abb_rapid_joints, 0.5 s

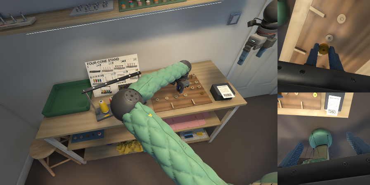R joints 148 49 -119 118 -51 90 -120, 580 -213 424, 0 0 -100, 0 -100 0, 110. L joints 112 24 -117 98 108 -70 157, 780 6 114, 1 0 -100, 100 0 1, 25. Torso joints 573. Base. Camera 270 464 855, 64 -19 -75, -39 -91 -11
T_ROB_R: MoveAbsJ [147.7,48.6,-119.1,118.1,-51.2,89.6,-120.4], vmax, fine, tool0;
T_ROB_R: g_MoveTo 110.0;
T_ROB_L: MoveAbsJ [112.4,23.9,-116.7,98.3,108.0,-70.5,156.8], vmax, fine, tool0;
T_ROB_L: g_MoveTo 25.4;
Set_torso [573.2];
Set_base [0.0,0.0,0.0];

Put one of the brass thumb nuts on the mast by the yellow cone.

T_ROB_R: MoveAbsJ [147.7,48.7,-119.2,118.1,-51.3,89.6,-120.5], vmax, fine, tool0;
T_ROB_L: MoveAbsJ [117.5,33.0,-118.7,99.0,110.9,-74.4,158.7], vmax, fine, tool0;
T_ROB_L: g_MoveTo 0.0;
Set_base [0.0,0.1,0.0];
